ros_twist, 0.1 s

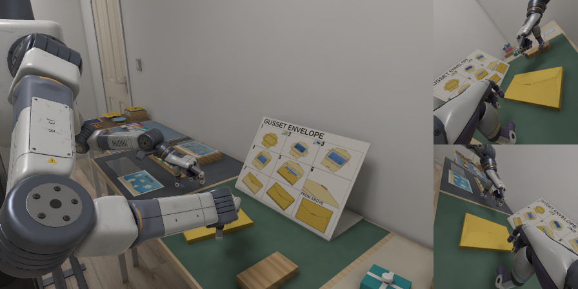R 389 -336 76, 21 23 -95, 63 71 31, 37, tips 15 11 114, 15 83 114, 6 43 74, -10 40 66, -21 39 60. L 441 -106 75, 18 -28 -94, -50 80 -33, 38, tips 15 -11 113, 15 -83 114, 6 -44 74, -10 -40 66, -21 -39 60. Base. Camera -2 -882 547, 54 77 -34, 81 -58 -2

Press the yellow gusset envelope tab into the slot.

right_twist: {linear: {x: -0.086, y: -0.121, z: 0.107}, angular: {x: 0.04, y: -0.03, z: 0.06}}
right_gripper: {position: 0.037}
right_thumb: {thumb_x: 0.000, thumb_y: 0.000, thumb_z: 0.000}
right_index: {index_x: 0.000, index_y: 0.000, index_z: 0.000}
right_middle: {middle_x: 0.000, middle_y: 0.000, middle_z: 0.000}
right_ring: {ring_x: 0.000, ring_y: 0.000, ring_z: 0.000}
right_little: {little_x: 0.000, little_y: 0.000, little_z: 0.000}
left_twist: {linear: {x: -0.072, y: 0.159, z: 0.103}, angular: {x: -0.04, y: -0.03, z: -0.01}}
left_gripper: {position: 0.037}
left_thumb: {thumb_x: 0.000, thumb_y: 0.000, thumb_z: 0.000}
left_index: {index_x: 0.000, index_y: 0.000, index_z: 0.000}
left_middle: {middle_x: 0.000, middle_y: 0.000, middle_z: 0.000}
left_ring: {ring_x: 0.000, ring_y: 0.000, ring_z: 0.000}
left_little: {little_x: 0.000, little_y: 0.000, little_z: 0.000}
cmd_vel: {linear: {x: 0.000, y: 0.000}, angular: {z: 0.00}}
